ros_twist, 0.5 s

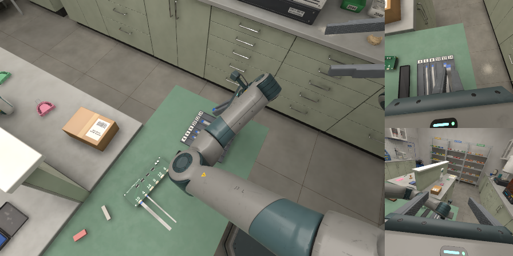R 501 75 491, 47 84 -29, 87 -48 2, 128. L 631 261 103, 34 36 -87, 71 -70 -1, 14. Camera 216 501 816, 45 -15 -88, -27 -96 3

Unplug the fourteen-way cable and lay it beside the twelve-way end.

right_twist: {linear: {x: 0.000, y: 0.000, z: 0.000}, angular: {x: 0.00, y: 0.00, z: 0.00}}
right_gripper: {position: 0.128}
left_twist: {linear: {x: 0.042, y: 0.033, z: -0.114}, angular: {x: 0.00, y: 0.00, z: 0.00}}
left_gripper: {position: 0.004}
